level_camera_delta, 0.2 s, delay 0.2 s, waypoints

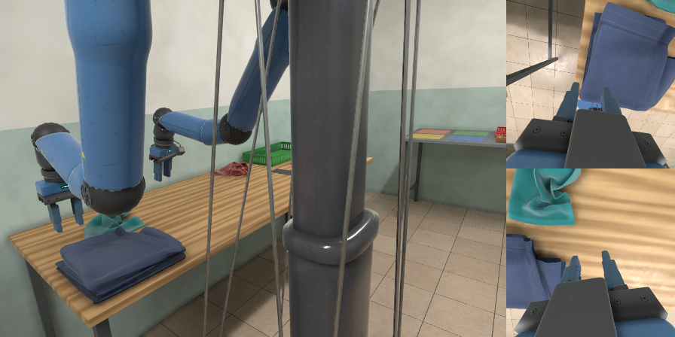R -358 303 1107, -20 97 17, 42 -7 90, 39. L -494 314 727, -6 100 6, 64 -1 77, 40. Base. Camera 505, -1 26 97, 100 5 0

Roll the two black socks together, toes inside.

R501500500500500499500 L501500501500500500500 B511421500
